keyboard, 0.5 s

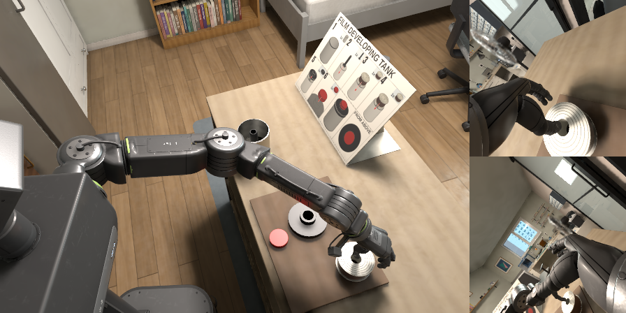R 102 601 97, 26 -14 96, 97 1 -26, 81, tips 13 -10 103, 18 89 104, 3 90 105, -11 90 102, -24 88 86. L 248 815 295, 0 100 0, -94 0 33, 40, tips 13 -13 105, 20 -66 106, 6 -65 105, -8 -34 56, -18 -33 50. Base. Camera 887, -8 79 61, 100 10 0

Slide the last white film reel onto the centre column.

L> f17 s1 x17 thumb 0 -8 0 index 0 11 0 middle 0 9 0
